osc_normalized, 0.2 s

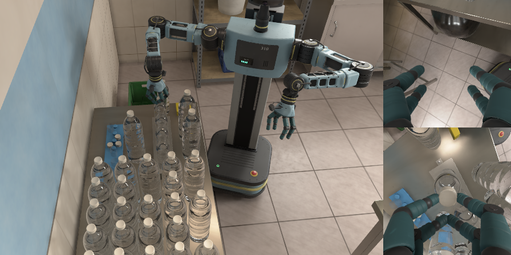R 369 -427 231, 0 1 -100, 17 99 1, 22, tips 18 -18 130, 19 20 130, -19 5 125, -19 -5 125. L 486 159 294, 41 -7 -91, -70 -66 -27, 71, tips 19 43 131, 19 -44 131, -19 -44 131, -19 44 131. Base. Camera 1561 40 1371, -67 -16 -72, -25 97 1

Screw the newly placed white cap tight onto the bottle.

[-0.003, -0.004, -0.028, -0.002, -0.007, -0.111, 0.88, 0.000, 0.000, 0.000, 0.000, 0.000, 0.000, 0.000, 0.000, 0.000, 0.000, 0.000, 0.000, -0.002, 0.002, 0.000, 0.000, 0.000, 0.000, -0.25, 0.000, 0.000, 0.000, 0.000, 0.000, 0.000, 0.000, 0.000, 0.000, 0.000, 0.000, 0.000, 0.000, 0.000, 0.000]
